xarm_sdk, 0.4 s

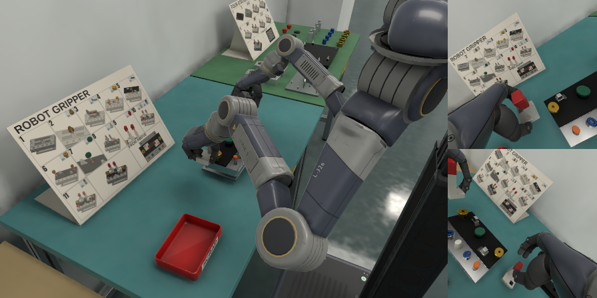R 475 -135 136, 0 10 -100, 96 29 3, 31, tips 15 24 124, 24 70 125, 6 71 125, -10 40 66, -21 39 59. L 481 145 128, 1 -15 -99, -100 1 -1, 32, tips 15 -22 124, 24 -69 126, 6 -70 125, -10 -43 56, -22 -42 50. Base. Camera 125 748 701, 35 -71 -62, -90 -44 1
right.set_servo_cartesian([475.3, -135.1, 136.2, 178.4, -5.4, 107.0])
right.set_gripper_position(279)
right.move_thumb(15.2, 24.1, 124.0)
right.move_index(23.8, 70.4, 124.7)
right.move_middle(6.4, 70.8, 125.0)
right.move_ring(-9.6, 40.1, 65.9)
right.move_little(-20.9, 39.1, 59.4)
left.set_servo_cartesian([481.0, 144.7, 127.6, -179.6, -8.6, -90.4])
left.set_gripper_position(287)
left.move_thumb(14.9, -22.1, 124.2)
left.move_index(24.1, -69.4, 125.5)
left.move_middle(6.0, -69.6, 125.3)
left.move_ring(-10.1, -43.4, 55.8)
left.move_little(-21.9, -42.0, 50.4)
base.move(0.0, 0.0, 0.0)

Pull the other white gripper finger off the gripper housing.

right.set_servo_cartesian([474.2, -101.9, 134.0, 179.1, -2.0, 123.0])
right.move_thumb(15.4, 23.4, 124.0)
right.move_index(23.2, 70.0, 125.1)
right.move_middle(6.4, 70.0, 125.0)
right.move_ring(-10.1, 40.1, 66.1)
right.move_little(-21.6, 39.1, 59.5)
left.set_servo_cartesian([480.2, 170.6, 57.3, -179.8, -8.5, -90.3])
left.set_gripper_position(155)
left.move_thumb(17.1, -46.4, 117.2)
left.move_index(22.6, -56.9, 122.3)
left.move_middle(5.6, -58.7, 121.2)
left.move_ring(-10.4, -42.8, 56.0)
left.move_little(-21.5, -42.0, 50.4)
base.move(-0.1, -0.1, 0.0)
